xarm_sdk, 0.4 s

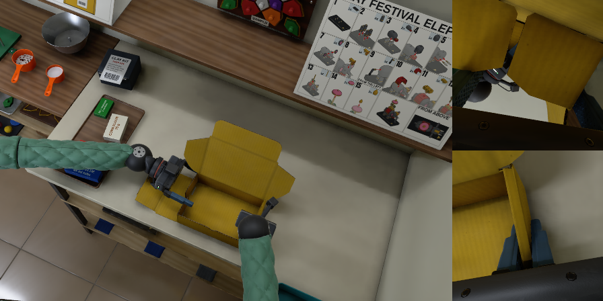R 788 -318 33, 45 11 -89, 25 -97 0, 10. L 744 -114 69, 21 -97 -14, 97 22 -12, 103. Camera 350 -406 1281, 41 22 -89, 60 -80 8
right.set_servo_cartesian([788.2, -318.0, 32.9, -180.0, -27.7, 14.2])
right.set_gripper_position(80)
left.set_servo_cartesian([743.8, -114.1, 68.7, -137.4, 79.4, 145.1])
left.set_gripper_position(796)

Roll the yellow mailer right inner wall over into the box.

right.set_servo_cartesian([788.4, -317.3, 34.8, -180.1, -25.1, 14.3])
right.set_gripper_position(54)
left.set_servo_cartesian([742.8, -114.0, 63.0, -144.1, 80.1, 138.1])
left.set_gripper_position(781)
